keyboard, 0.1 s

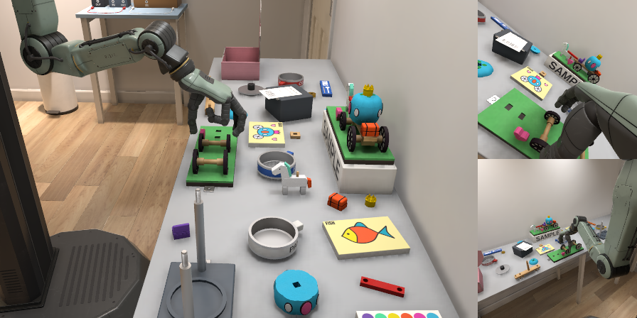R -59 478 1011, 1 100 0, 100 -1 -3, 89, tips 19 2 149, 31 110 150, 8 111 150, -13 49 79. Base. Camera 558, 0 49 87, 100 0 0

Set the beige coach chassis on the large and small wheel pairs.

-
